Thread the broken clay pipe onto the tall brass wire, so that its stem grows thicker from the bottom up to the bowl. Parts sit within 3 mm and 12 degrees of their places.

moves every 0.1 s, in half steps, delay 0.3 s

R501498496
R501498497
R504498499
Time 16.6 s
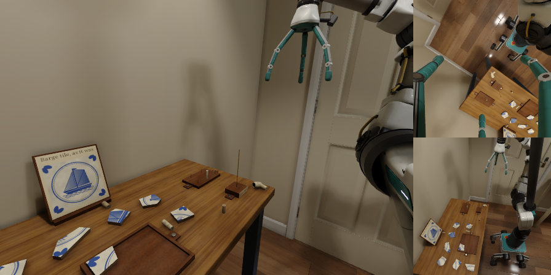C514 R574488409499600500448500414175t500404700i583548700m417548700e654453395

R510496503499498503500
R517494507498496507500
R525494511497496510500e530524515
R530494515494494513500e537532517
R536496518492492515500e544538519
R541496522493490517500e551548525
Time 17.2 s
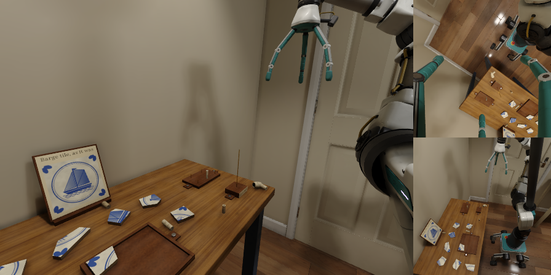C514 R575488409498600500449499414175t500404700i583548700m417548700e656454395

R547498526493488522500e556558529
R552502529491484524500e558566535
R553506531490482527500e560576539
R553512533491478529500e557586542
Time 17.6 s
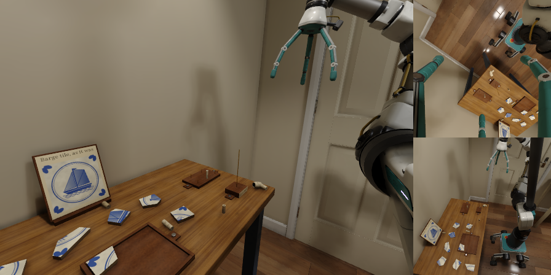C514 R579487412490599496453492412175t500404700i583548700m417548700e663459398

R551516533491476530500e554594547
R548520535492472532500e547602552
R541524535492468532500e541608558
R534528531493464534500e529614562
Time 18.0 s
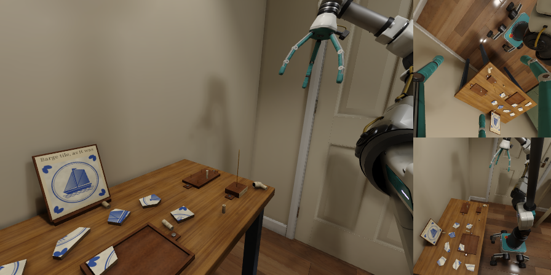C514 R587488417477597489464481409175t500404700i583548700m417548700e673471403

R523532530493460536500e517618568
R512534528496456537500e504622573
R499534523498452539500e488620576
R487532517503448539500e472616579
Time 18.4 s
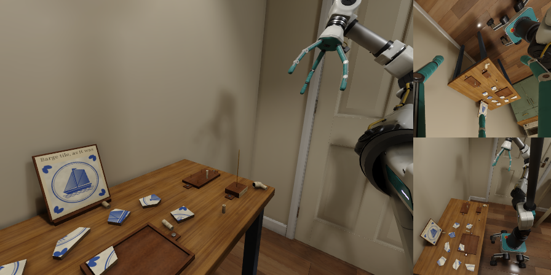C514 R593491423462590479484471406175t500404700i583548700m417548700e680487411

R472528512505446539500e456610581
R459522503508442537500e439600582
R448516496511440539500e419588585
R437508488515438537500e406574583
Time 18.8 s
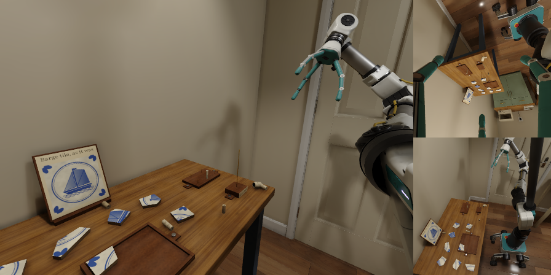C514 R593497426450580466515469406175t500404700i583548700m417548700e680506422

R427498478517436537500
R419488466520434533500e383534571
R415478455524434532500
R411472444527434529500e367494558
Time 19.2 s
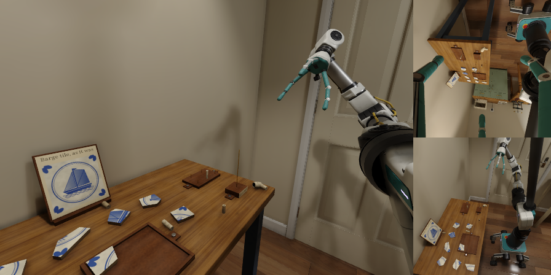C514 R586500426447570453550481416175t500404700i583548700m417548700e668522436

R393476441527438523500e371470544
R368492446525446513500e371456531
R343512448524456502500e370446523
R335528450523464494500e369444513
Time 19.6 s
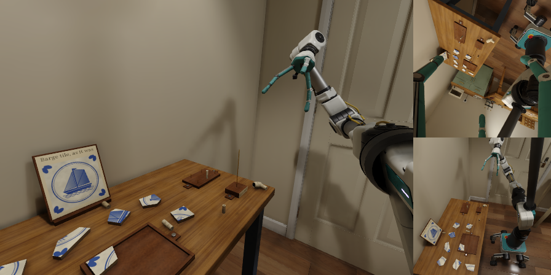C514 R573497420454568443579502439175t500404700i583548700m417548700e646526448

R341540448526470489500e376436502
R350542445530474488500e387434492
R362546443532478489500e397428484
R376546447534480488500e403428476
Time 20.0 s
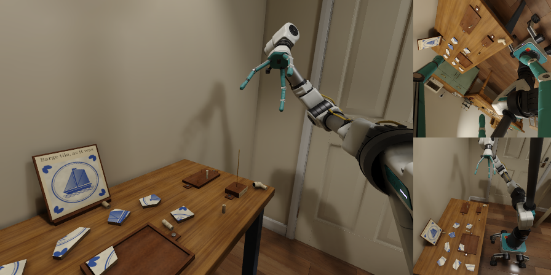C514 R551499412468575442593512464175t500404700i583548700m417548700e624518452

R389548453537482490500
R403544457539484489500
R416544465539486489500
R426542474537488490500
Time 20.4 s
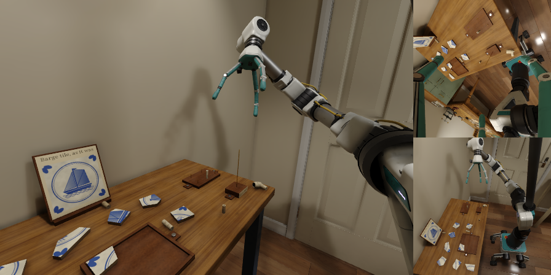C514 R528507404482586451598509480175t500404700i583548700m417548700e605506450

R437538481537490492500e469410451
R449530488535490492500e485404450
R458524495534492495500e492408450
R465520501530494494500e481438458
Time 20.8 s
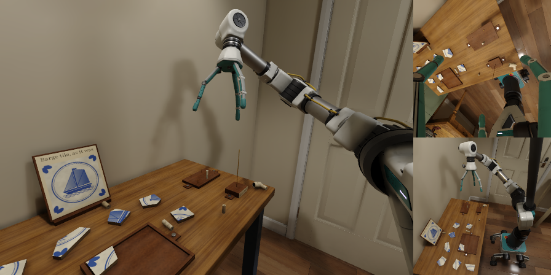C514 R514515400492595469599505490175t500404700i583548700m417548700e589498444

R468520506526496495500e480458467
R477514506522498497500e482468472
R484506503518498498500e486474477
R490504501514498497500e488482483
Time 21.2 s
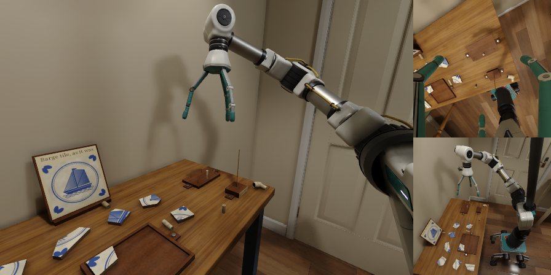C514 R506521400497599487600502496175t500404700i583548700m417548700e586483436

R492502501
R497500499
hold
hold
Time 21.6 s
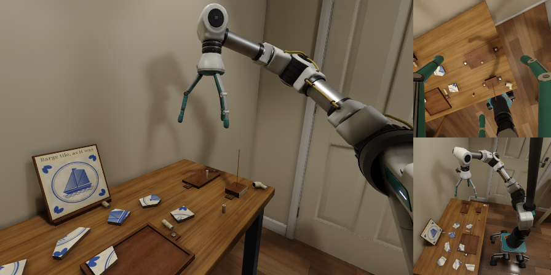C514 R503523402500600498600500498175t500404700i583548700m417548700e583478432

hold
hold
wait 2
R500496494
hold
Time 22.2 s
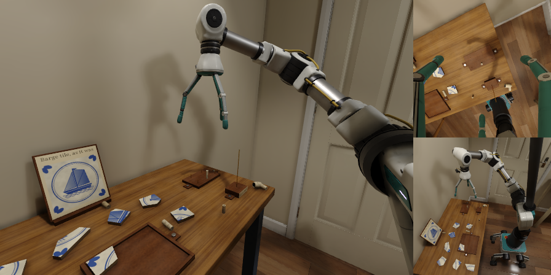C514 R502523402500600500600500498175t500404700i583548700m417548700e583477431

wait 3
R501516497t500505500i496498500m504498500
R501534497t500510500i491495500m509495500
R501554497t500512500i490494500m510494500
R502562499t500511500i491495500m509495500
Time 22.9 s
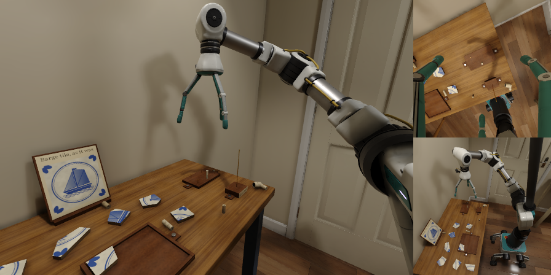C514 R502523402500600499600500498175t500404700i583548700m417548700e582477431

R501568497t500511500i491495500m509495500
R501570497t500511500i491495500m509495500
R501570497503500501500t500511500i491495500m509495500e504526518
R501570497t500511500i491494500m510494500e503524516
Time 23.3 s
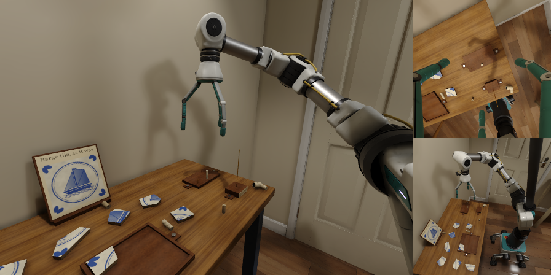C514 R502530402500600500600500498151t500418700i571541700m429541700e583480433

R501570497t500511500i491494500m510494500
R501570497500500500500t500511500i490494500m510494500
R502572499t500511500i490495500m510494500
R502570499t500511500i490495500m510494500
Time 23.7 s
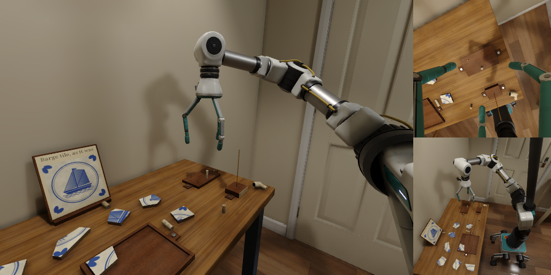C514 R502542402500600500600500498122t500434700i559534700m441534700e584484436

R501562497t500512500i490494500m510494500
R501552497t500512500i490494500m510494500
R501534497t500512500i490494500m510494500
Rt500512500i489494500m511494500
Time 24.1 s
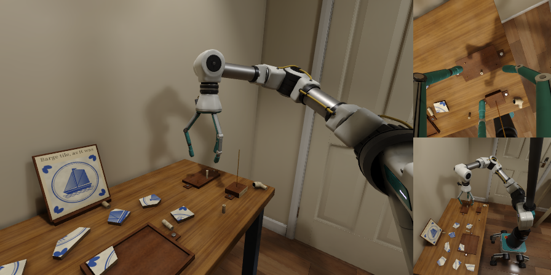C514 R502554402500600500600500498092t500449700i546527700m455526700e583489439

Rt500513500i489494500m511494500
Rt500513500i489494500m511494500
Rt500513500i489494500m511494500
Rt500506500i489494500m511494500
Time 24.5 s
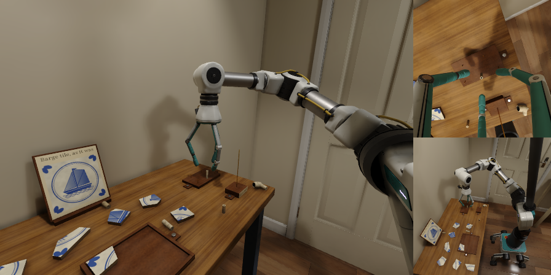C514 R503561402500600500600500498060t500465700i533519700m468518700e583492440

Rt500505500i495497500m505497500
Ri495497500m504498500
R501506496t500507498i493496497m507496497
R500522494t500501500i498499500m502499500
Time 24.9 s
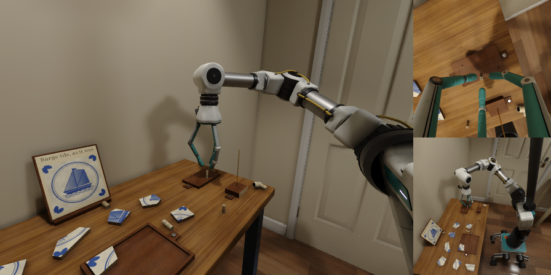C514 R503561402500600500600500498027t500481700i518511700m482510700e583492440

R497536492e495512504
R498544494t500497501i502501501
R501536496
R501522496m499500500
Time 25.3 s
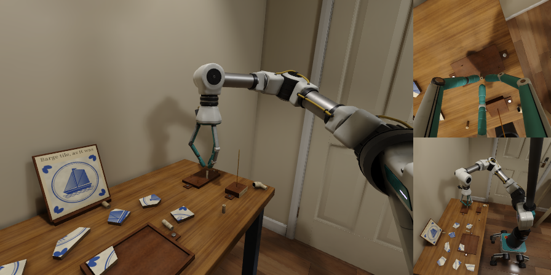C514 R502562402500600500600500498014t500487699i512507698m489507698e583492440

hold
hold
Rt500506500i496497500m505497500
hold
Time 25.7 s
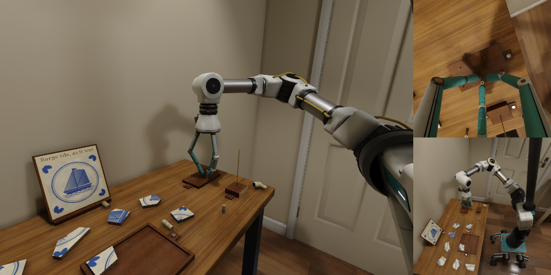C514 R502568402500600500600500498019t500484700i514508699m487508700e582494441

Rt500505500i496498500
Rt500504498i496498498m505497498
Rt500508497i490495496m510494496
Rt500504500i497498500m504498500
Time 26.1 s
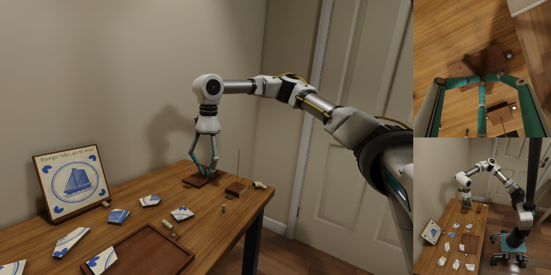C514 R502569402500600500600500498010t500489700i511506699m490506700e582494441

Rt500501500i498499500m503499499
Rt500505498i492495497m509496496
Rt500507497i490494495m511494495
Rm509495496
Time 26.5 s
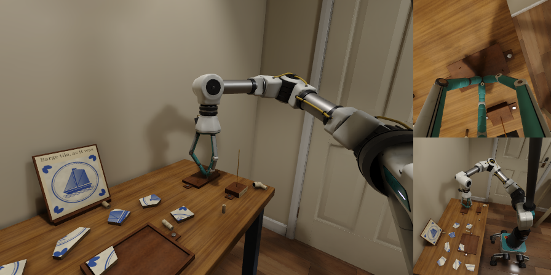C514 R502569402500600500600500498003t500493699i508505699m493504699e582494441

hold
hold
R501482497
R503462497
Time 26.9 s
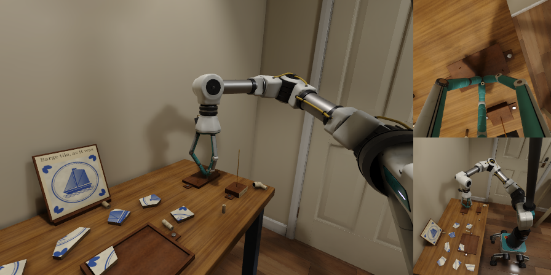C514 R502569402500600500600500498002t500493699i508504699m494503699e582494441

R513428489
R526402478m510497496
R545388464e530456488
R562386452
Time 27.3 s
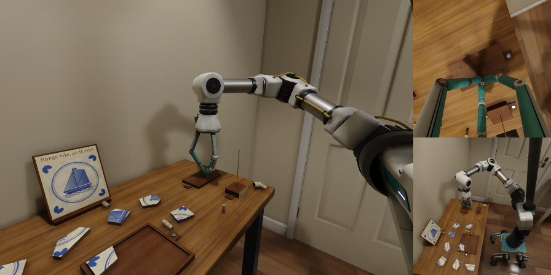C514 R502567402500600500600500498002t500493699i507504698m494503699e583494441

R572388444
R576392443
R574400443
R571416446e533466487
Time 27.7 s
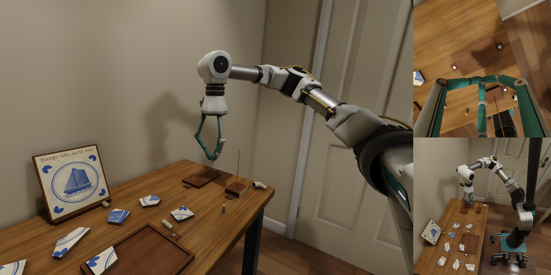C514 R508551397499600500600501498002t500493699i508504698m494503698e587487439

R559450455e527478493
R547484463e523490499
R528502476
Ri490493496m509497497
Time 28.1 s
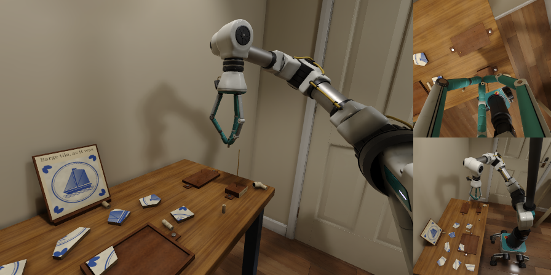C514 R520535389499600500600501498002t500493699i508504698m494503698e593480437

hold
hold
hold
hold
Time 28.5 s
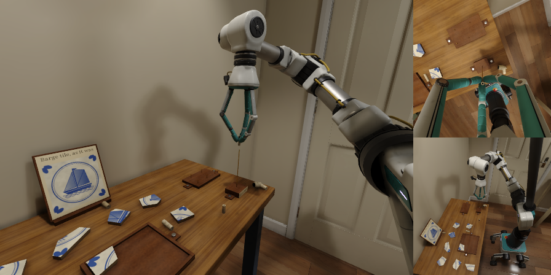C514 R526533384500600500600500498002t500493699i508504698m494503698e596478436

R501502497
R501506496
R501510496
R501512496
R501512496
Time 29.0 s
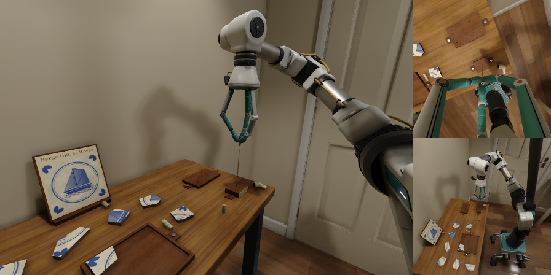C514 R526533384500600500600500498002t500493699i508504699m494503699e596478436

R501510496
R501508496
R501508496
R501508497
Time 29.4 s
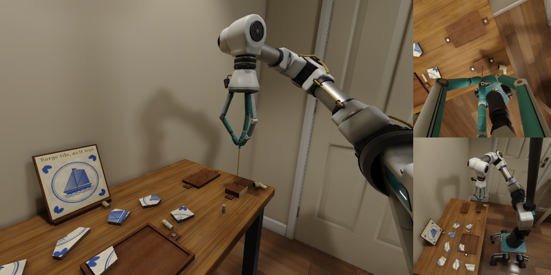C514 R526536384500600500600500498002t500493699i508504699m494503699e596479436

R499510498
hold
hold
R501500497
